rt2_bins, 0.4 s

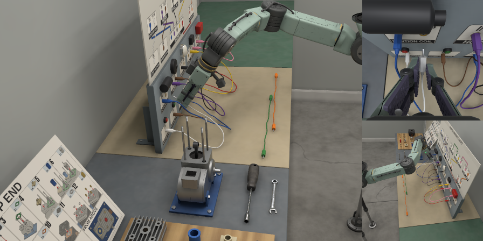R 838 316 157, 55 -1 -83, 0 -100 1, 11. Base. Camera 513 1501 812, 24 -82 -52, -97 -23 -8

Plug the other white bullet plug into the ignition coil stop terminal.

0 132 128 128 129 128 128 255 128 128 128
